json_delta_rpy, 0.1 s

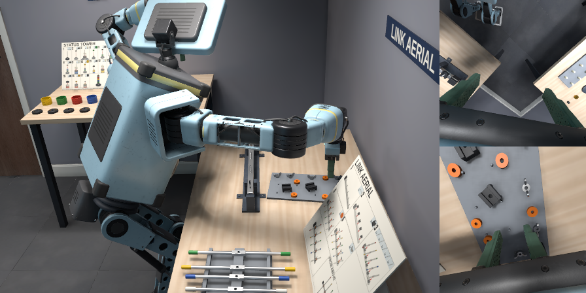R 557 -365 830, -1 0 -100, 61 79 0, 38. L 289 356 1136, 0 0 -100, 0 100 0, 110. Base. Camera -307 -1402 1628, 35 82 -46, 90 -43 -7

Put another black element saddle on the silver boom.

{"right": {"position": {"x": 6.1, "y": -27.1, "z": -6.1}, "rotation": {"roll": 0.0, "pitch": 0.2, "yaw": -0.7}}}
